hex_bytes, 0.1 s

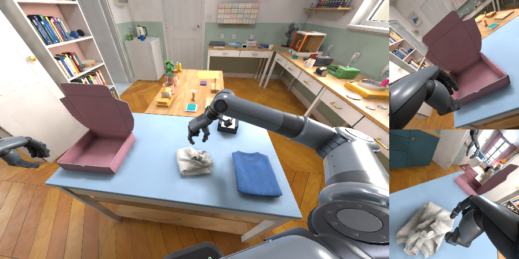R 16 444 406, 3 100 0, -100 3 -7, 21, tips 17 20 124, 26 71 125, 6 44 75, -13 40 67. L -543 384 260, 1 99 10, 6 10 -99, 21, tips 17 -28 124, 25 -65 124, 6 -65 125, -14 -66 121. Base. Head -14 43. Camera 578, 0 68 73, 100 0 0

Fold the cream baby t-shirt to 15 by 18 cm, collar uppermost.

81482882F800800800D8A7F37C181A80D88582780080080D800800800800800800800800800C6B800800800800800800800800800800800800800800800800800
